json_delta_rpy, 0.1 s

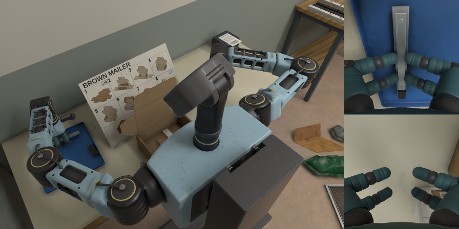R 338 -329 908, 0 0 -100, 0 100 0, 29, tips 19 -22 109, 19 23 109, -19 23 109, -19 -23 109. L 610 293 807, 0 0 -100, -99 12 0, 8, tips 19 11 108, 19 -13 108, -19 -12 108, -19 12 108. Base. Camera -206 296 1720, 53 -39 -75, -61 -79 -2

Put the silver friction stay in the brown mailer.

{"left": {"position": {"x": 0.2, "y": -0.2, "z": 11.6}, "grip": 0.00, "index": {"index_x": 0.0, "index_y": 1.0, "index_z": 0.1}, "middle": {"middle_x": 0.0, "middle_y": 1.0, "middle_z": 0.0}, "ring": {"ring_x": 0.0, "ring_y": -1.2, "ring_z": -1.0}}}
